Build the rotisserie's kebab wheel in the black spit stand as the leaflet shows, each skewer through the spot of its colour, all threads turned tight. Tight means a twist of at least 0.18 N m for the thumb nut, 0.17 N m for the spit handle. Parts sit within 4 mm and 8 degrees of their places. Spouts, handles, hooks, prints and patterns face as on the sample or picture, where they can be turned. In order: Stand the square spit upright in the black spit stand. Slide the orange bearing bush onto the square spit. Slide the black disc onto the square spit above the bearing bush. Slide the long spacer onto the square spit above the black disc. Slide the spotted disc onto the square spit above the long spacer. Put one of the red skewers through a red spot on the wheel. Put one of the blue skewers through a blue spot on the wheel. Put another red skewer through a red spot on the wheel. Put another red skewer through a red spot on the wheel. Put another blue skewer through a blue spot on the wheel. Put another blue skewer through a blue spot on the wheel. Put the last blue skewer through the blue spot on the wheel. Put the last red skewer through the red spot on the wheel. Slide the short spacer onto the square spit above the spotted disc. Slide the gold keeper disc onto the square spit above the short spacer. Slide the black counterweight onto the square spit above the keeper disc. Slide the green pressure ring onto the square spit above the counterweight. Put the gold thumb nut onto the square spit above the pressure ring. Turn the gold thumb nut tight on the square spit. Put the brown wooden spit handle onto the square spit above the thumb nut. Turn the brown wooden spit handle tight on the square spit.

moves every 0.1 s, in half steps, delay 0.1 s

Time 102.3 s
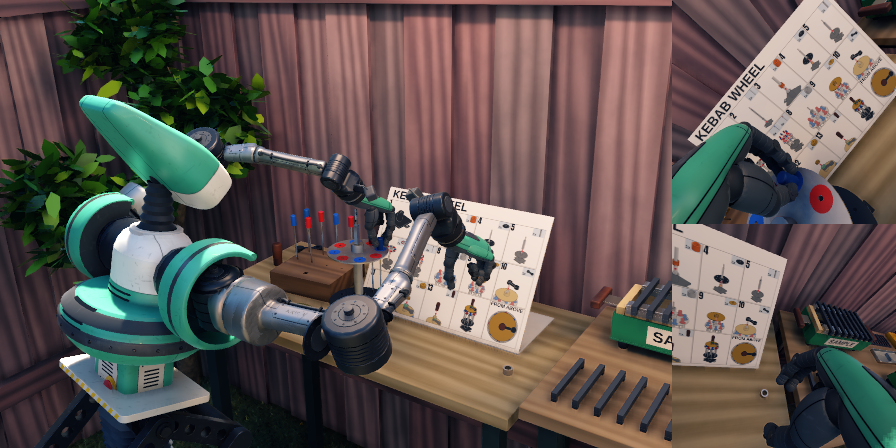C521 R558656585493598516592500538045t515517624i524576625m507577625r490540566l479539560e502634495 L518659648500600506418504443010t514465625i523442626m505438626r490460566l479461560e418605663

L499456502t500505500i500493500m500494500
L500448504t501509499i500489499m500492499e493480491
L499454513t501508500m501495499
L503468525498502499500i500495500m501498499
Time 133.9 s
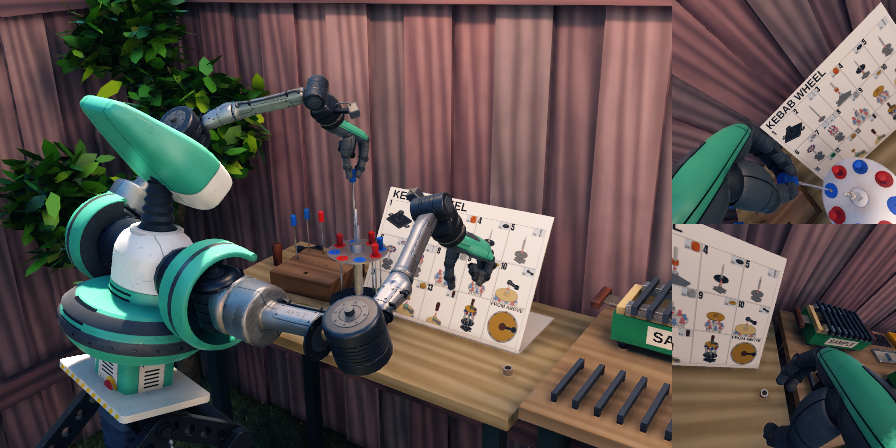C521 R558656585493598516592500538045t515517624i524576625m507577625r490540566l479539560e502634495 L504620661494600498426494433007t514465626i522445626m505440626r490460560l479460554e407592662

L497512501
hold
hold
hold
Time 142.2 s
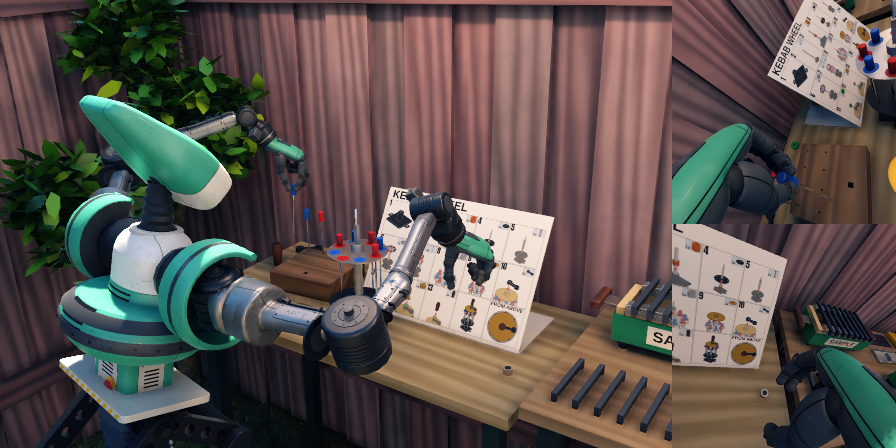C521 R558655585493598516592500538045t515517624i524576625m507577625r490540566l479539560e502634495 L464640706500600501400500492006t513463625i522444626m506439627r490460566l478461559e362613688

L516438410499518502500e521472491
L521438407500518500500e526468489
L525446407500518500500e533468487
L535452404497518501500e544468485
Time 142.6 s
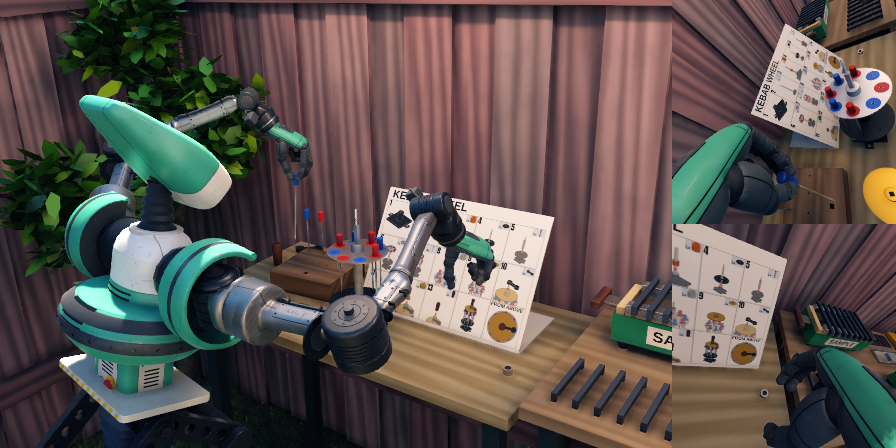C521 R558656585493598516592500538045t515517624i524576625m507577625r490540566l479539560e502634495 L468627687499600501400499505006t513463625i522444626m506439627r490460566l478461559e367607686

L543458405497520501500e551470483
L549466405500520500500e561472481
L555474408500518500500e564476478
L562482411500518500500e570478474
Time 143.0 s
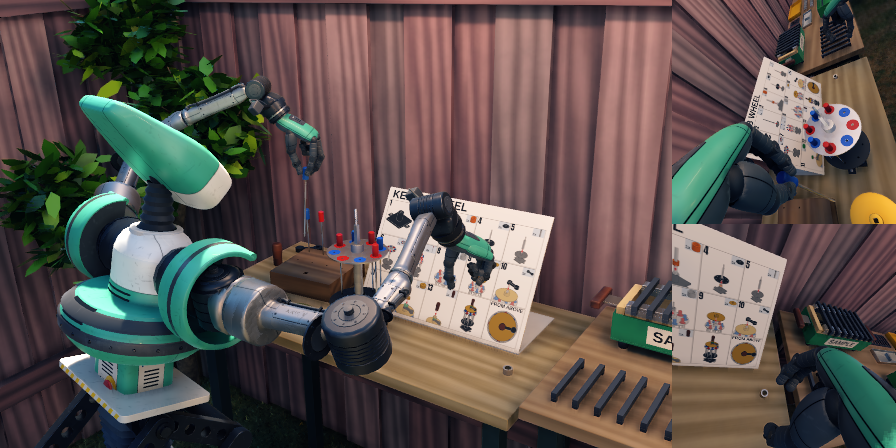C521 R558656585493598516592500538045t515517624i524576625m507577625r490540566l479539560e502634495 L477619667498600501402498519006t513463625i522444626m506439627r490460566l478461559e379601682

L568490413500518500500e574482469
L571496416500518500500e578486464
L573500417500518500500e580490458
L572500419498518499500e578492453
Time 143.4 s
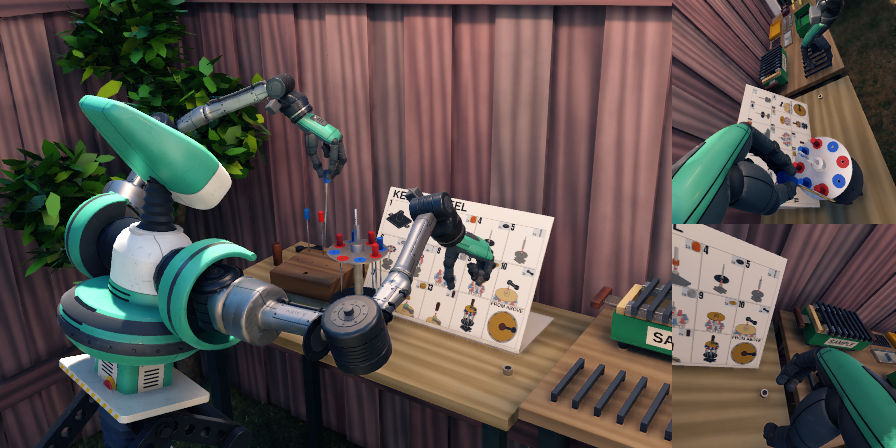C521 R558656585493598516592500538045t515517624i524576625m507577625r490540566l479539560e502634495 L492617649498600502405497532006t513463625i522444626m506439627r490460566l478461559e396597674

L567502421498516499500
L551508440500512500500
L532512463500508500500
L512510485
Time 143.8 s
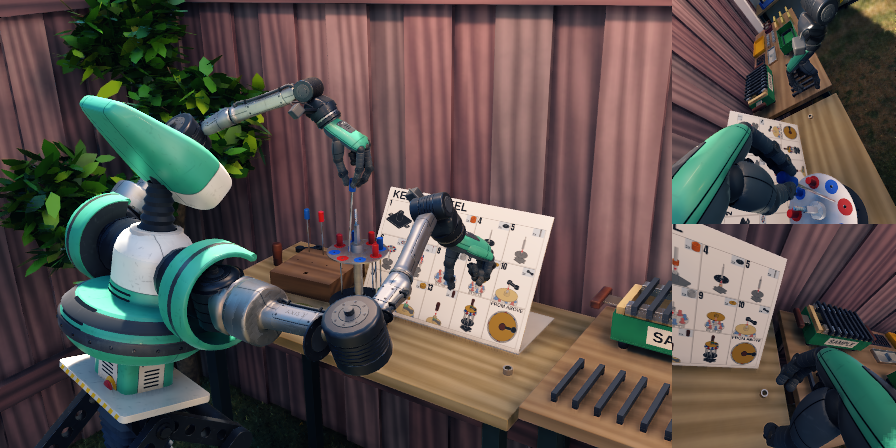C521 R558656585493598516592500538045t515517624i524576625m507577625r490540566l479539560e502634495 L504618635497600502409497542006t513463625i522444626m506439627r490460566l478461559e409598666

hold
L500500500
hold
hold
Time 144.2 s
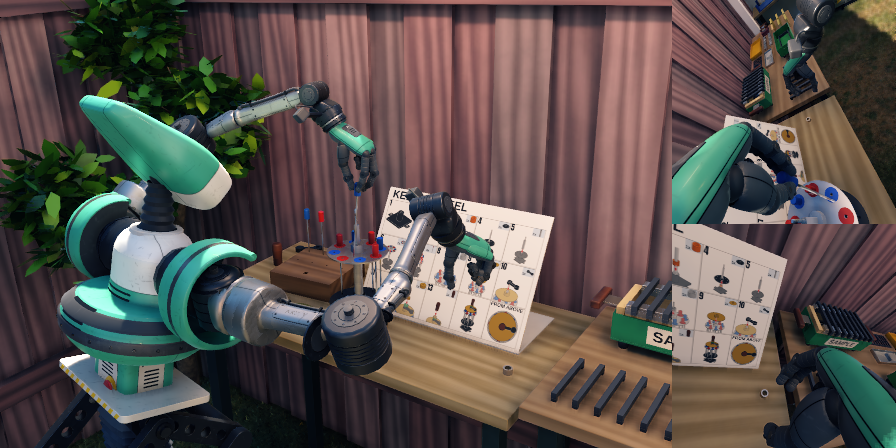C521 R558656585494598516592500538045t515517624i524576625m507577625r490540566l479539560e502634495 L505619634498600501409497542006t513463625i522444626m506439627r490460566l478461559e409598666

hold
L496500500498500493500
L496500500498500489500
L496498500496500488500
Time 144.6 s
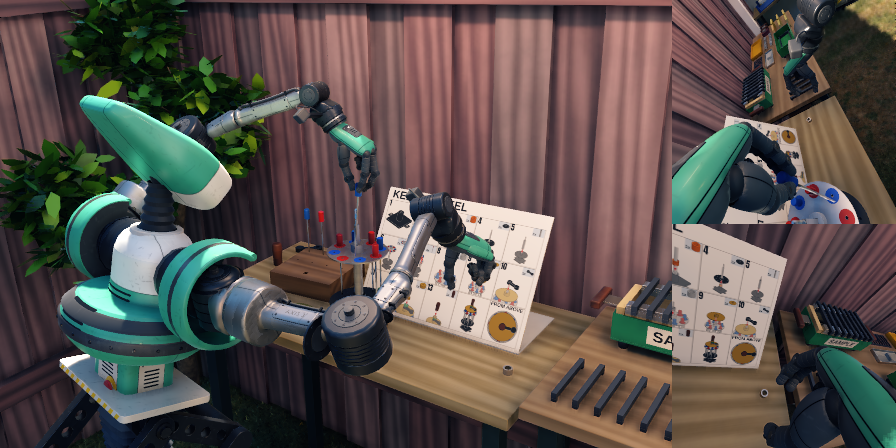C521 R558656585493598516592500538045t515517624i524576625m507577625r490540566l479539560e502634495 L505620634500600501409500542006t513463625i522444626m506439627r490460566l478461559e407599668

L496498499497500492500
L498500499498500495500
L498504499
L500510500
